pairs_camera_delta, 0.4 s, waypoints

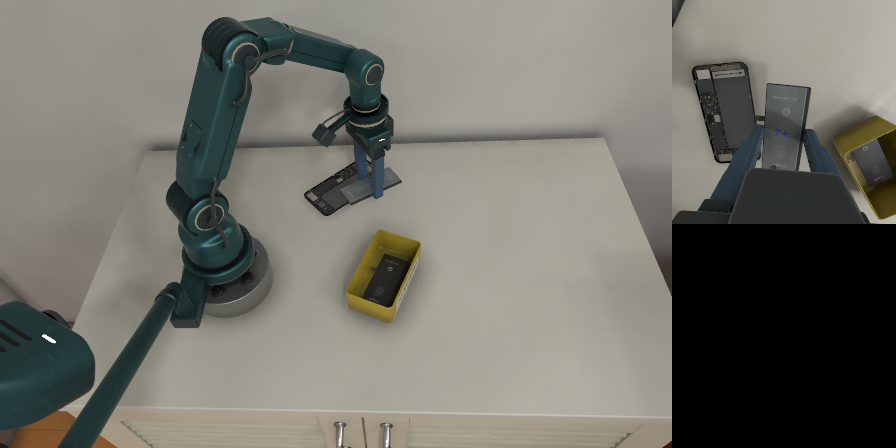R 61 -75 905, 9 64 77, 47 65 -60, 44. Camera 732, -8 -63 -77

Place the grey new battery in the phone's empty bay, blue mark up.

position x=-35 y=-14 z=+75 rotation rx=-0.4 ry=-6.6 rz=-7.3 grip=-6
